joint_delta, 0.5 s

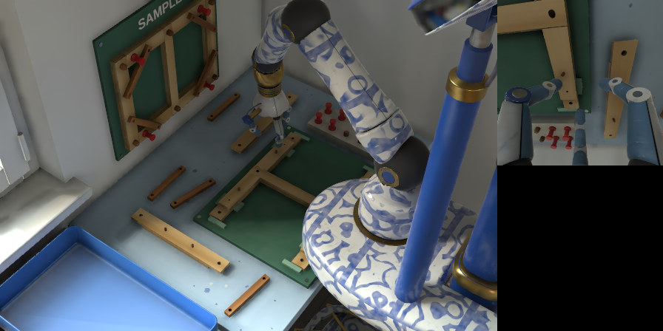R joints 3 45 -21 105 18 36 1, 480 -164 53, -6 -5 -100, 82 -57 -2, 63, tips 0 -39 146, 35 20 147, -34 20 147. Torso joints 549. Base. Camera -272 965 1352, 41 -55 -72, -81 -59 0

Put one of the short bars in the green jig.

R650594609280430578205499t500499500i500500500m500500500 B500500500
